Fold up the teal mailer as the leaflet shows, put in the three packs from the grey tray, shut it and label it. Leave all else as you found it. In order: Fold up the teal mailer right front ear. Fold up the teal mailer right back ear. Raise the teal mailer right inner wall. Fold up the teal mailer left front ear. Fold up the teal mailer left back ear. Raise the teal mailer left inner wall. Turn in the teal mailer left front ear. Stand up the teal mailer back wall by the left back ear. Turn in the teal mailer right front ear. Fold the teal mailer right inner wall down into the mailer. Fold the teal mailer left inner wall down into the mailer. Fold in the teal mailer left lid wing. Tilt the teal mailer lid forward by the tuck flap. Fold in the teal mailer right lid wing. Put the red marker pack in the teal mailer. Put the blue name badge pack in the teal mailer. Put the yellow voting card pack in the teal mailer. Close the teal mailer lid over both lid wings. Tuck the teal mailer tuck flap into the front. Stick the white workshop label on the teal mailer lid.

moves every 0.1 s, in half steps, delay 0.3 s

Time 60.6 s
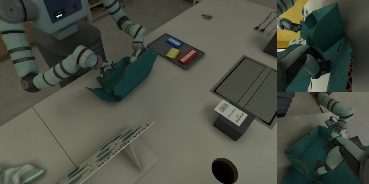C552 R452658406509599492567500574027t513512591i513567592m505537563e367645385 L494673428542583463567499574000t512469590i516458592m505462550e469656524

hold
hold
Lt507483489i503514488
Rt500503500i500497500
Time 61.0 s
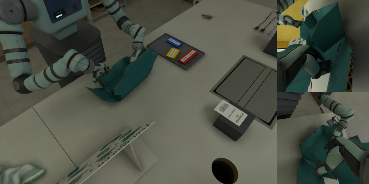C552 R447659403509599492567500574027t513512591i513567592m505537563e364645384 L494673428542583463567499574000t512469590i516458592m505462550e469656524

R500502500t501505500i501495500 L500512500
R500508500t501505500i501495500 L498514500
R498518502i501495500 L498516500
R500524502i500496500 L500516502
R500526500500498500500
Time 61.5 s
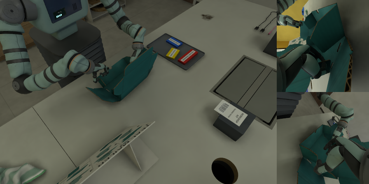C552 R447660402509599492567500574021t514516591i514563592m505537563e363645385 L494673428542583463567499574000t514470591i516458592m505462550e468656525

R500526498t500502500 L502514500
R500518500t500501500
R500510502t500503499i501496499m500500499
R500506500t500501500i500499500m499500500
